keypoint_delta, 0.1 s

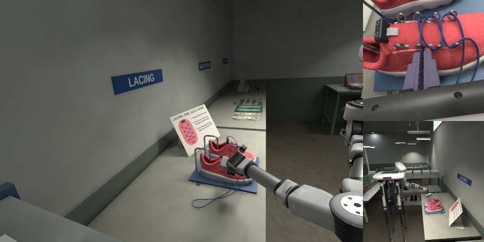R 199 531 799, 5 61 79, 92 28 -28, 4. Base. Camera 639, -3 32 95, 100 9 0

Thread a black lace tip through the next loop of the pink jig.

R488460512523536467512533461 B500500500
